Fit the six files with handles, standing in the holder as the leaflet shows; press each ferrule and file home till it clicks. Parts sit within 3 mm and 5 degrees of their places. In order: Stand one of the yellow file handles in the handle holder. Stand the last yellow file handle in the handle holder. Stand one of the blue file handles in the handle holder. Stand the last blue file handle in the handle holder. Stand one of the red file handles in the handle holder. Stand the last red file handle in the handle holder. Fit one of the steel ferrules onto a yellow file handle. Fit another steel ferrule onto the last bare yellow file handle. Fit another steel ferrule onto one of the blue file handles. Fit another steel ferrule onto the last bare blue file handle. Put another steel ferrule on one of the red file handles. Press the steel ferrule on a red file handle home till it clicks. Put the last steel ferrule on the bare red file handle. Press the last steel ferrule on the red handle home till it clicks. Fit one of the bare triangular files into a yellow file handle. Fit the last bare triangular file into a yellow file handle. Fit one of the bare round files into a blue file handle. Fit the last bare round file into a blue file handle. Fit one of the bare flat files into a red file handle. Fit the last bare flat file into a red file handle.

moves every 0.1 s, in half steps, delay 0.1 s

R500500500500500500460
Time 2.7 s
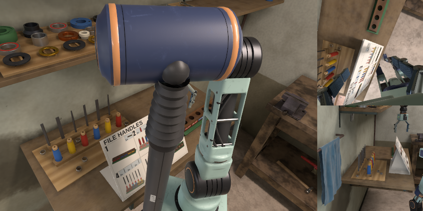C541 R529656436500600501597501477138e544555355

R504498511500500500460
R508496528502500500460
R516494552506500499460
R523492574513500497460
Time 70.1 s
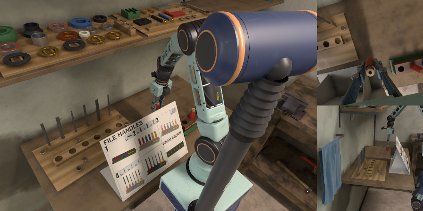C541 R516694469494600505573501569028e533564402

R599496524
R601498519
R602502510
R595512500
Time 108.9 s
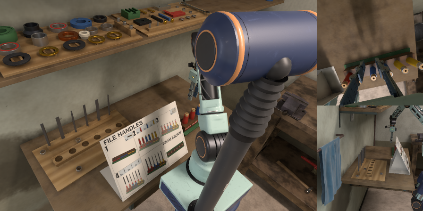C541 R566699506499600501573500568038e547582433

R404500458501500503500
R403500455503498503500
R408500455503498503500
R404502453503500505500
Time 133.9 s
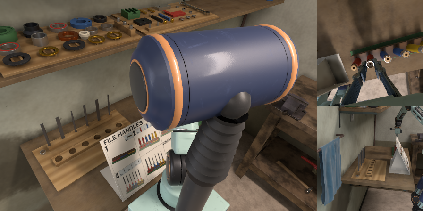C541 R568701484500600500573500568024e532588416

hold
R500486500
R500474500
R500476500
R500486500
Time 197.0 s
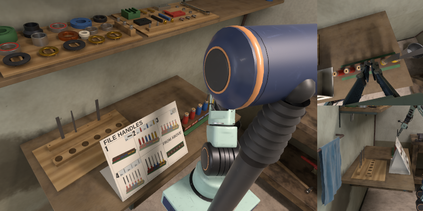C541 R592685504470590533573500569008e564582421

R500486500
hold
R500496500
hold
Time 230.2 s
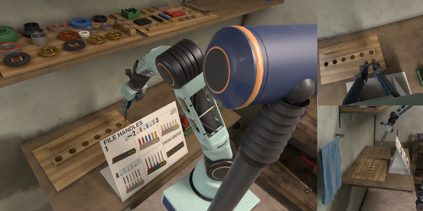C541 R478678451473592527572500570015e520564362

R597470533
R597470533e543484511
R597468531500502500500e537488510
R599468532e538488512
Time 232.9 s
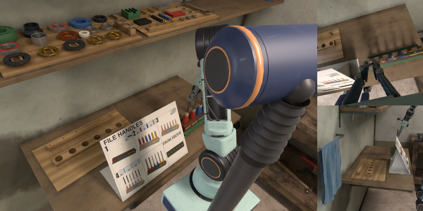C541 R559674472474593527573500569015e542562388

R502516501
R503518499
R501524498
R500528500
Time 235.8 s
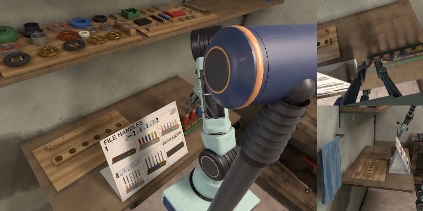C541 R559685473475593528573500569035e541565394

hold
R503500497
R511498487
R522494476500500500540
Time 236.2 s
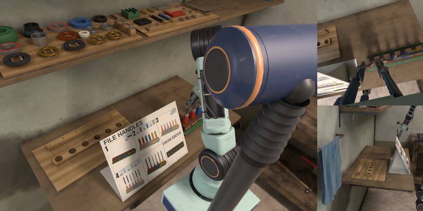C541 R559685473474593527573500569036e541565394

R537488462500500500540
R547486450500500500540e526482472
R551486445499500502532e527482469
R549486444e531482468
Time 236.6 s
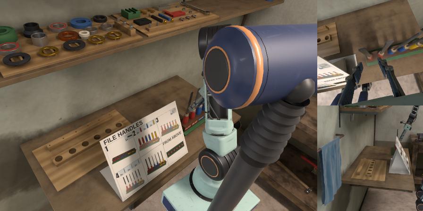C541 R566682465475593528573499569062e545562389

R539488456
R527492473
R515498486
hold
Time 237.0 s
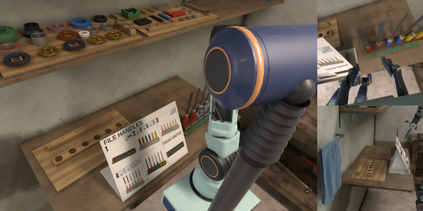C541 R575680455474592528573500568080e551559383

R500500500
hold
hold
hold
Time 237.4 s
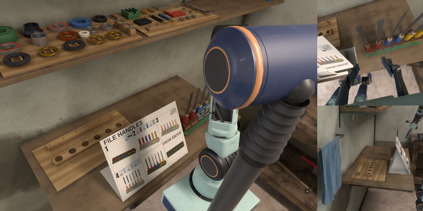C541 R576680454474593527573500569080e552558383

hold
hold
hold
hold
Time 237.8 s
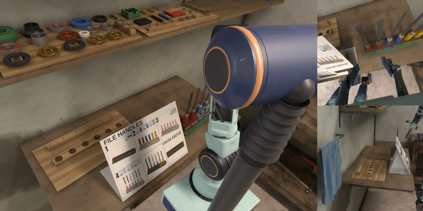C541 R576680454474593527573500569080e551558383

hold
hold
hold
hold
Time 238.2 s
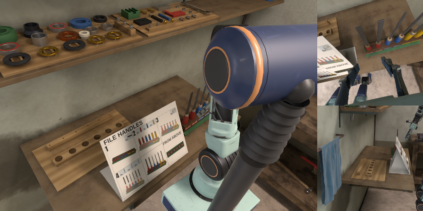C541 R576680454474593527573500569080e551558383

done
